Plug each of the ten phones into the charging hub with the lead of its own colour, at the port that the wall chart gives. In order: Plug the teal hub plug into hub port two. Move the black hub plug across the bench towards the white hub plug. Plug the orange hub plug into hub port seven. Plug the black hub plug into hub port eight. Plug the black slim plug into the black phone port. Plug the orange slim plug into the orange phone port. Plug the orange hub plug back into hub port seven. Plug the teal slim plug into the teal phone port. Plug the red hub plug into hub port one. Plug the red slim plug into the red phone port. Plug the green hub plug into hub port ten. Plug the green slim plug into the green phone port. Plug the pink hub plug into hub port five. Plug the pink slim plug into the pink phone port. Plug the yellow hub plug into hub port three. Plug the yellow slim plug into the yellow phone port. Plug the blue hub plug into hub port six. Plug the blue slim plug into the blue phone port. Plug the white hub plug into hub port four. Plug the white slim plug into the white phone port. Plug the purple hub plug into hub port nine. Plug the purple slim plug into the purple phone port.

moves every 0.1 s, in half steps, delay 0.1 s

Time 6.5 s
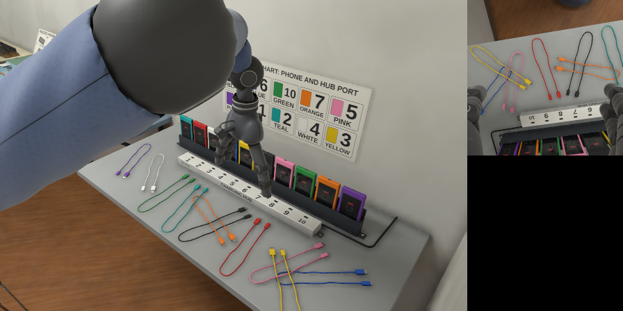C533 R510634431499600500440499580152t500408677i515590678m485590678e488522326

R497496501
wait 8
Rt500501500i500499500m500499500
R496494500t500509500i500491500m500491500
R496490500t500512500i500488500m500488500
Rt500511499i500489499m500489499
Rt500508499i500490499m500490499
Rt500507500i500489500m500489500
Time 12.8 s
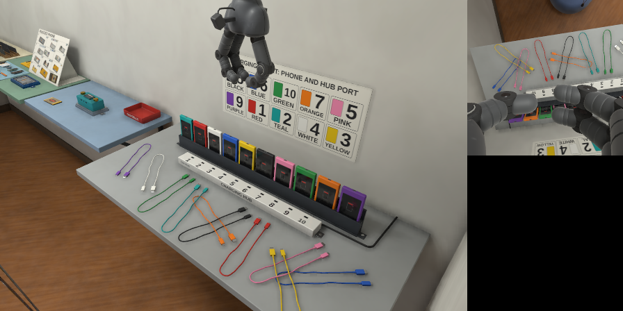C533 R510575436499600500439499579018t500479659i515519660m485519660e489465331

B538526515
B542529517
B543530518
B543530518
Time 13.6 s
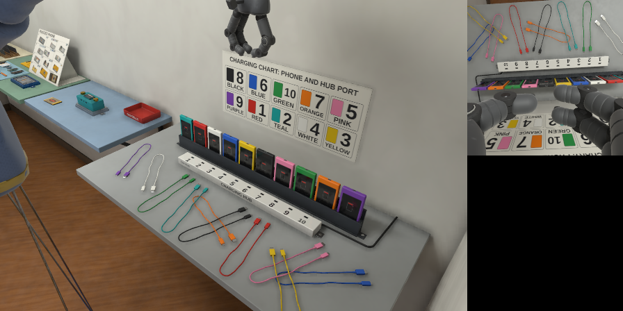C533 R515575493499600500432500573018t500479659i515519660m485519660e503465382

B514509506
hold
hold
hold
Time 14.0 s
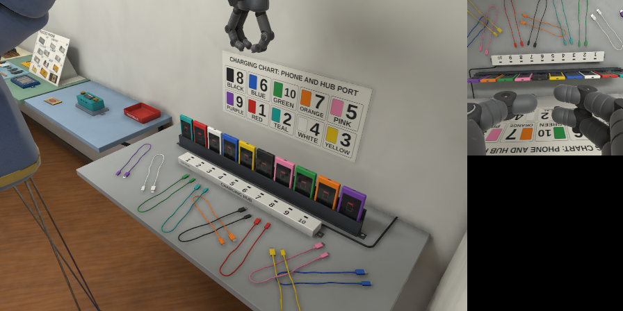C533 R515575501499600499431500572018t500479659i515519660m485519660e505465392

hold
hold
hold
hold
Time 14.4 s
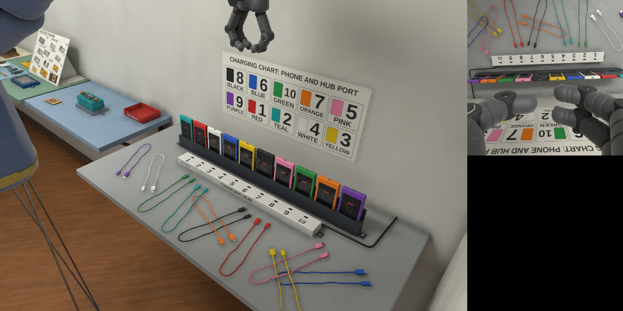C533 R515575500499600500431499572018t500479659i515519660m485519660e505465394

hold
hold
E496503
R496498502 E484514
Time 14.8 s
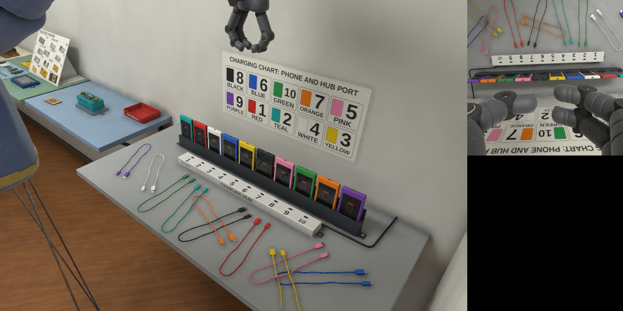C533 R515575500499600500431499572018t500479659i515519660m485519660e505465393

E471525
E469527
hold
hold
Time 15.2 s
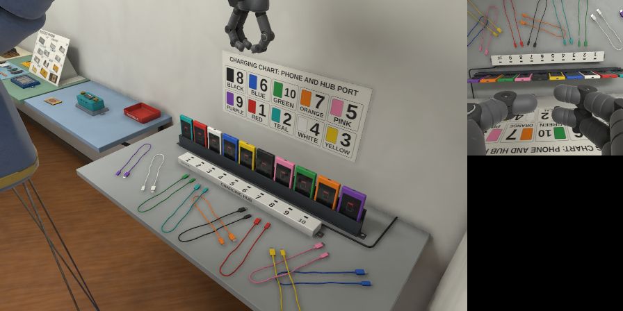C533 R515575501499600500431499572018t500479659i515519660m485519660e505465394

hold
hold
hold
hold
hold
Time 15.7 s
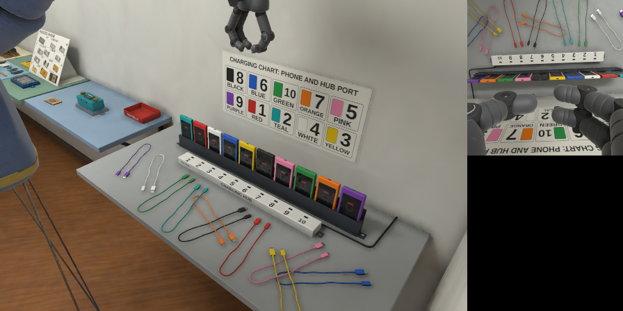C533 R515575501499600500431499572018t500479659i515519660m485519660e505465393

R496498500
R493502501
R489510503498498499500
R485522506499494497500e510520515
R482532508497492496500e516528516
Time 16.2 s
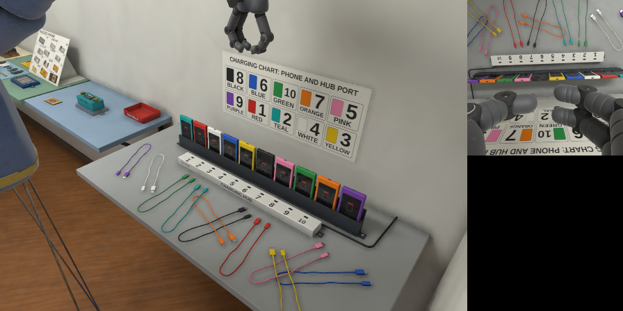C533 R514576501499600499430500572018t500479659i515519660m485519660e505465394

R478542511497492496500e519534520
R474548513497490496500e521538523
R469556515500488496500e523544524
R464560515500486496500e523548524
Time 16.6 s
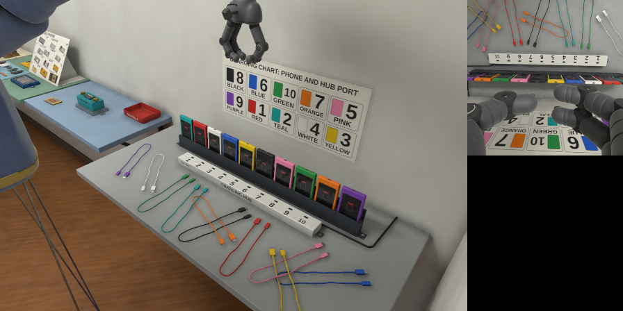C533 R511585503502600498426503567018t500479659i515519660m485519660e508471399

R460566514500484496500e523554529
R456568514500484496500e525560530
R452568517500482496500e526564532
R450568516503482495500e525566530
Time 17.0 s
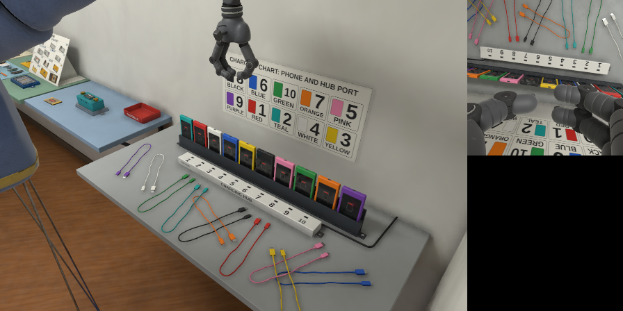C533 R503599506505600498419505559018t500479659i515519660m485519660e512481405

R448568515503482495500e524570527
R447564514504484497500e521568523
R446562511504484497500e520568522
R446556511505484498500e517564519
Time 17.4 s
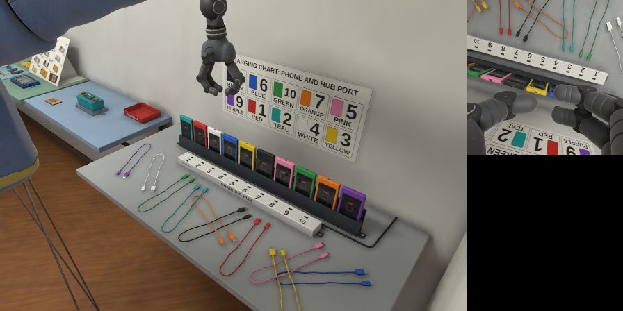C533 R493614509508600500413507548018t500479659i515519660m485519660e517494412

R449550510505486498500e515566518
R452544508505488498500e514560512
R455538507505488498500e511552509
R459532507505490498500e510548508
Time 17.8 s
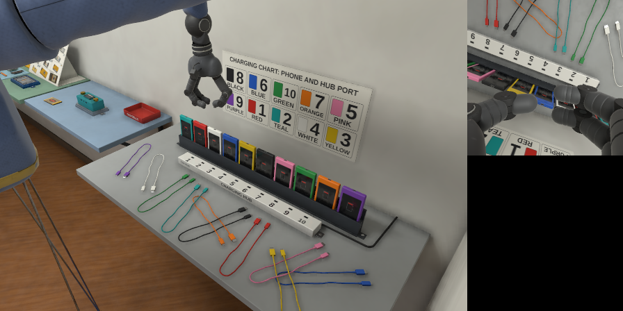C533 R483625512509599504408507539018t500479659i515519660m485519660e520506416

R467524507505492498500e509544505
R473518503504494500500e506534501
R478512502e505524498
R486506501502498501500e504518497
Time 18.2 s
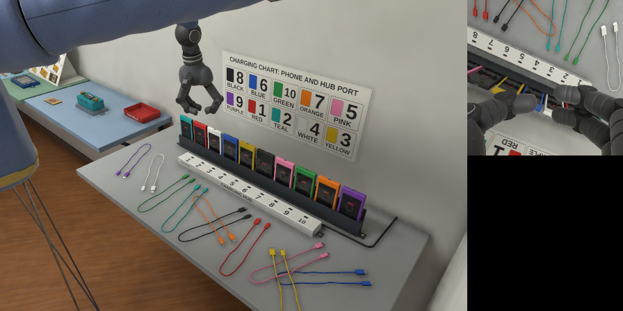C533 R477631513510599508406507534018t500479659i515519660m485519660e521513419

hold
hold
hold
Re503514495
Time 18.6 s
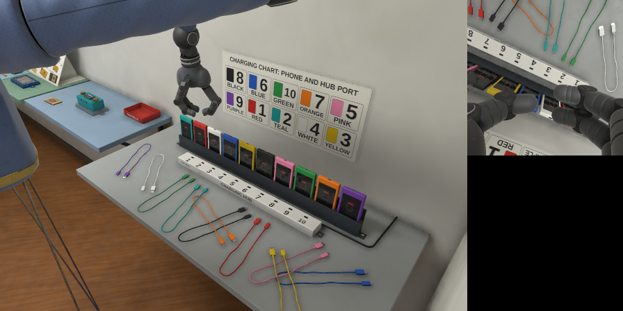C533 R475632513509599509406506533018t500479659i515519660m485519660e521515419

Re507532492
Re510550490
Re510556490
hold
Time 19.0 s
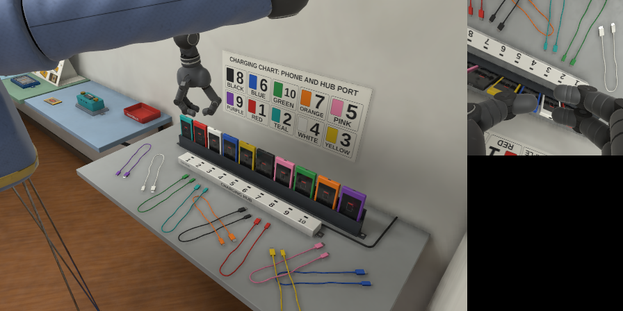C533 R475632513509599509406506533018t500479659i515519660m485519660e522520418

Re502520496
hold
hold
hold
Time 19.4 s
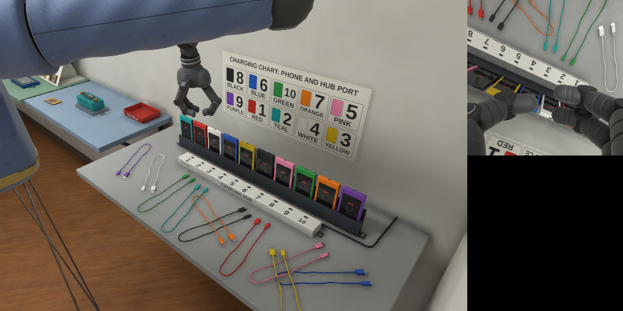C533 R475632513509599509406506533018t500479659i515519660m485519660e523525418

hold
R494502499501492498500e499490497
R490514501502480496500e496468498
R483548502506460494500e498486499
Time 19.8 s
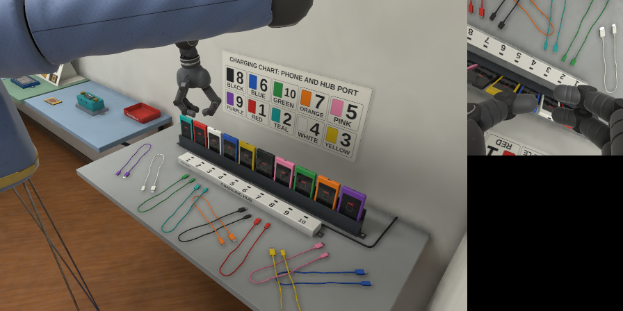C533 R475633513510599510405507529018t500479659i515519660m485519660e523524418

R479586500507446492500e505534496
R480614496508444490500e509570491
R481630494508454490500e509590491
R482634492505482496500e505596503
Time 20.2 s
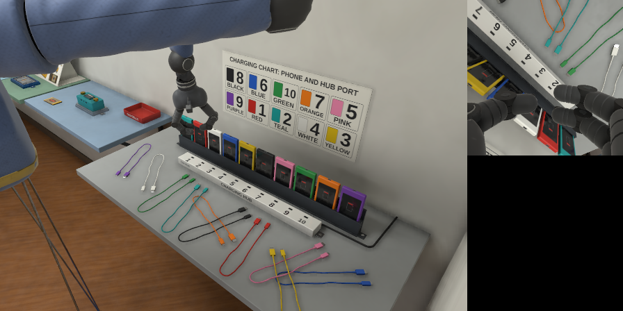C533 R471652513511598517401512495018t500479659i515519660m485519660e523527419

R485630490502512501500e499598513
R491614491497546505500e495590522
R495596488495570509500e492580523
R500566491495570509500e492554518
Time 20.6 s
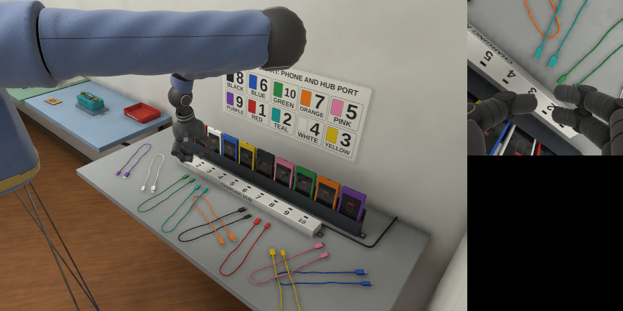C533 R470677511512598514401510511018t500479659i515519660m485519660e522546423

R502556488496558507500
R504534493498534504500
R500524496499514502500
R498512499500504500500
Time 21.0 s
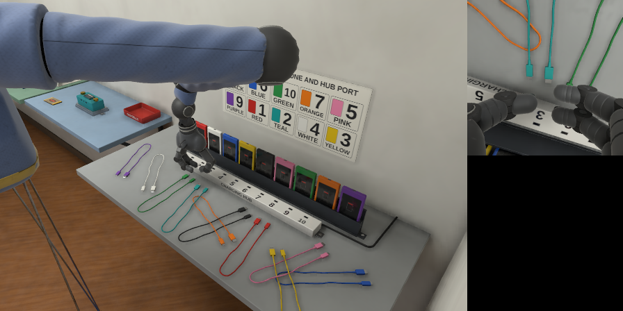C533 R471688509511599508410507544018t500479659i515519660m485519660e521555426

hold
hold
hold
R494506494
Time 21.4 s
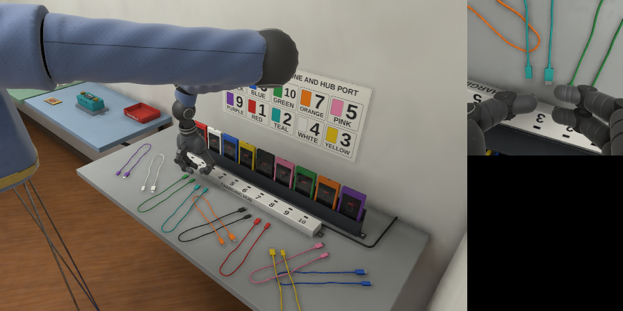C533 R471689509511599508411507545018t500479659i515519660m485519660e521557426

R491518488498498499500
R487534482498496499500
R487544482500494500500
R489548483e497532489
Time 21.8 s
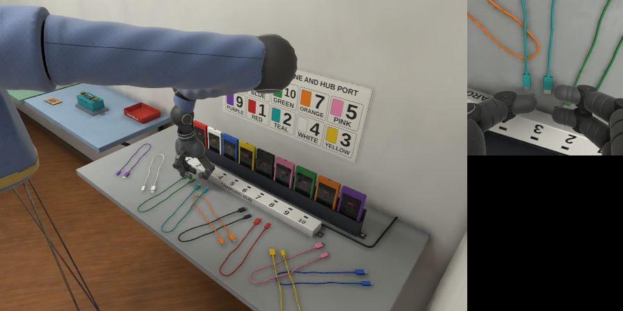C533 R469695507511599507410507543018t500479659i515519660m485519660e520559426

R492542489e497526494
R495528497
R495518497
hold
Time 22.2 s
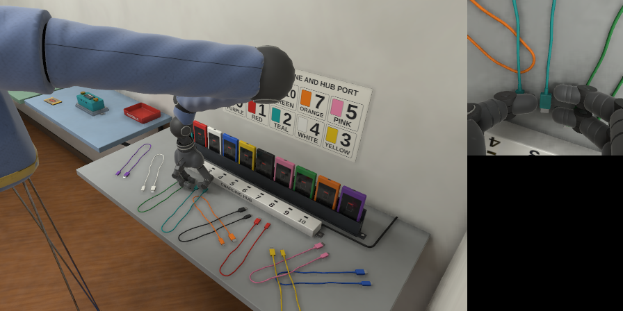C533 R468703505511599507409507542018t500479659i515519660m485519660e519565425

hold
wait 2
R497498501
R499498502
hold
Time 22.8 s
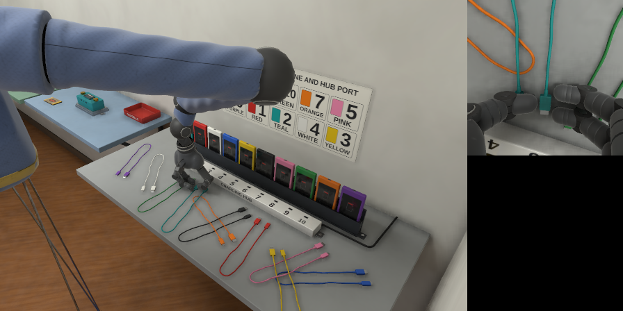C533 R468704505511599507409507542018t500479659i515519660m485519660e519566425

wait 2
R497500501
R497504501500498500500
R496508498
R496508498
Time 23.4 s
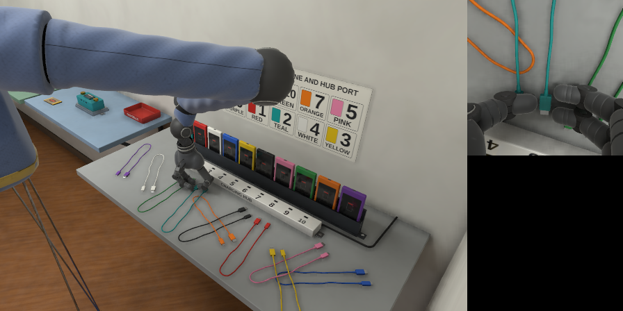C533 R468704505511599507409507541018t500479659i515519660m485519660e519566425

R498506499
R497506501
R497506501
R498496499
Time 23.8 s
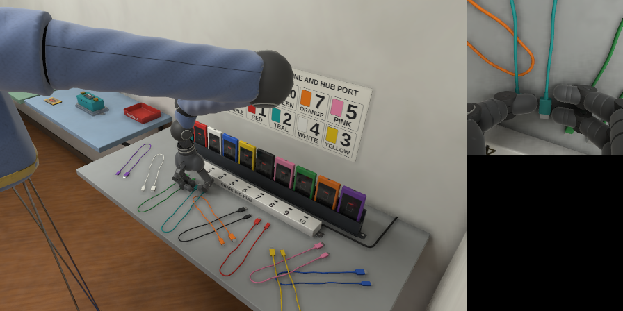C533 R468706505510599508409506541018t500479659i515519660m485519660e519567425

R498496499
hold
hold
hold
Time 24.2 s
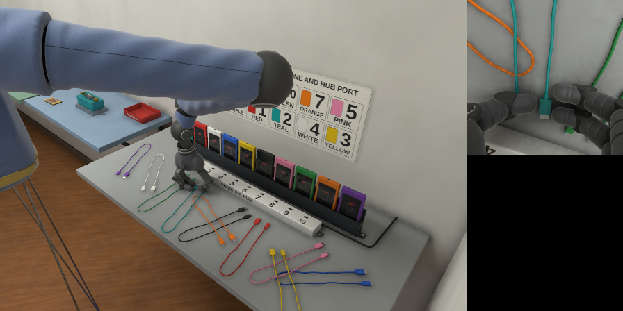C533 R468706505510599507409506541018t500479659i515519660m485519660e519567425

hold
Rt500504500i500496500m500496500
Rt500505500i500495500m500495500
Rt500505500m500495500
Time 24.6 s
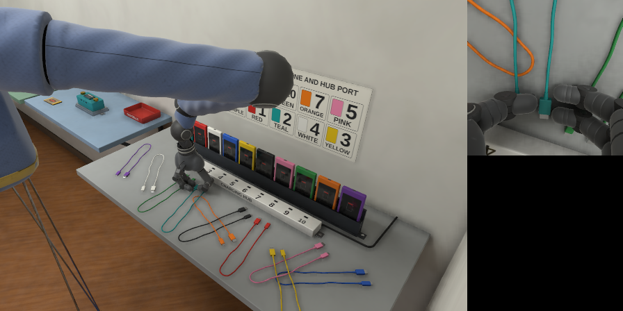C533 R468706505511599508409507541016t500480659i515519660m485519660e519567425

Rt500504500i500495500m500495500
Rt500498500i500495500m500499500
Ri500495500m500500499
R497498501i500495500
